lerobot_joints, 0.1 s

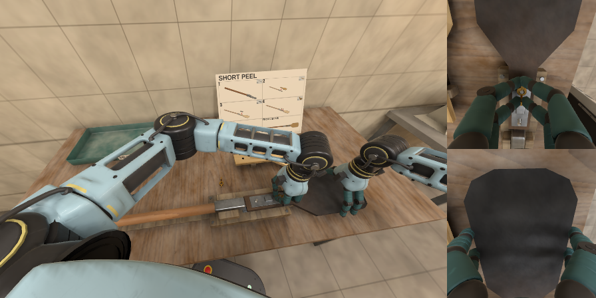R joints 105 58 -120 104 -86 71 18, 468 -279 861, 0 0 -100, -91 -42 0, 112, tips 18 -77 124, 19 76 125, -19 76 125, -19 -77 125. L joints 82 -1 -89 87 -98 91 -64, 384 -100 890, 0 0 -100, -88 -48 0, 0, tips 20 3 129, 19 -5 130, -19 -7 130, -19 7 130. Torso joints 660. Base. Head 17 49. Camera 129 21 1358, 63 20 -75, 30 -96 0
{"right_j1.pos": 105.1, "right_j2.pos": 57.8, "right_j3.pos": -120.1, "right_j4.pos": 103.9, "right_j5.pos": -86.3, "right_j6.pos": 71.1, "right_j7.pos": 18.4, "right_grip.pos": 100, "right_thumb_x.pos": 18.5, "right_thumb_y.pos": -76.9, "right_thumb_z.pos": 123.9, "right_index_x.pos": 18.6, "right_index_y.pos": 76.4, "right_index_z.pos": 124.8, "right_middle_x.pos": -18.6, "right_middle_y.pos": 76.5, "right_middle_z.pos": 124.7, "right_ring_x.pos": -18.6, "right_ring_y.pos": -76.8, "right_ring_z.pos": 124.6, "left_j1.pos": 81.7, "left_j2.pos": -0.8, "left_j3.pos": -88.6, "left_j4.pos": 87.0, "left_j5.pos": -98.4, "left_j6.pos": 91.1, "left_j7.pos": -63.9, "left_grip.pos": 0, "left_thumb_x.pos": 20.4, "left_thumb_y.pos": 3.2, "left_thumb_z.pos": 128.5, "left_index_x.pos": 18.6, "left_index_y.pos": -4.7, "left_index_z.pos": 129.6, "left_middle_x.pos": -18.6, "left_middle_y.pos": -6.7, "left_middle_z.pos": 130.4, "left_ring_x.pos": -18.6, "left_ring_y.pos": 6.6, "left_ring_z.pos": 130.1, "t1.pos": 660.4, "forward.pos": 0.0, "left.pos": 0.0, "turn_left.pos": 0.0, "pan.pos": 17.3, "tilt.pos": 48.8}

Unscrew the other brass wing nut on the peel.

{"right_j1.pos": 104.9, "right_j2.pos": 57.8, "right_j3.pos": -120.3, "right_j4.pos": 103.9, "right_j5.pos": -86.5, "right_j6.pos": 70.9, "right_j7.pos": 18.3, "right_grip.pos": 100, "right_thumb_x.pos": 18.5, "right_thumb_y.pos": -63.0, "right_thumb_z.pos": 129.9, "right_index_x.pos": 18.6, "right_index_y.pos": 50.4, "right_index_z.pos": 133.8, "right_middle_x.pos": -18.6, "right_middle_y.pos": 49.5, "right_middle_z.pos": 133.7, "right_ring_x.pos": -18.6, "right_ring_y.pos": -45.9, "right_ring_z.pos": 134.5, "left_j1.pos": 80.7, "left_j2.pos": -0.4, "left_j3.pos": -87.4, "left_j4.pos": 87.7, "left_j5.pos": -99.6, "left_j6.pos": 91.9, "left_j7.pos": -30.2, "left_grip.pos": 0, "left_thumb_x.pos": 18.3, "left_thumb_y.pos": -16.8, "left_thumb_z.pos": 115.2, "left_index_x.pos": 18.6, "left_index_y.pos": 26.7, "left_index_z.pos": 105.5, "left_middle_x.pos": -18.6, "left_middle_y.pos": 26.9, "left_middle_z.pos": 104.7, "left_ring_x.pos": -18.6, "left_ring_y.pos": -27.2, "left_ring_z.pos": 104.5, "t1.pos": 660.3, "forward.pos": 0.1, "left.pos": 0.0, "turn_left.pos": 0.0, "pan.pos": 17.2, "tilt.pos": 48.8}
